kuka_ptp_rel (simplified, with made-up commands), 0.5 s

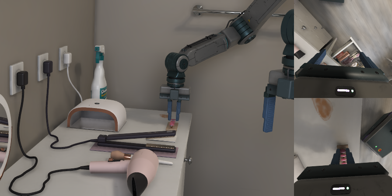R joints -18 48 92 48 -73 -43, 347 -551 32, 0 0 -100, -71 71 0, 18. L joints 45 0 64 0 -109 0, 724 239 233, 0 0 -100, 0 100 0, 110. Torso joints 880. Camera 1534 801 499, -60 -77 -22, -79 61 5

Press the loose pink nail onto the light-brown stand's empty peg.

R: PTP_REL {A1 -0.14, A2 0.37, A3 0.42, A4 0.26, A5 -0.13, A6 0.34}
R: GRIP(15.6)
